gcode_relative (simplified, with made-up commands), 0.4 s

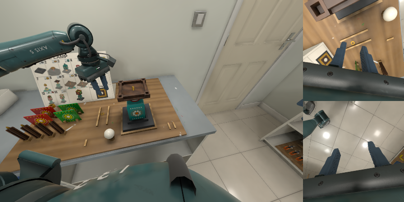R 379 -361 271, 0 1 -100, 88 -47 0, 63. L 425 310 203, -1 0 -100, -97 22 0, 32. Base. Head 12 43. Camera 110 17 476, 72 15 -68, 21 -98 0

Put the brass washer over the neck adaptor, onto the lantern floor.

T2 G91 G1 X1.6 Y43.3 Z-77.3 A-0.1 B0.3 C26.5 S32.2
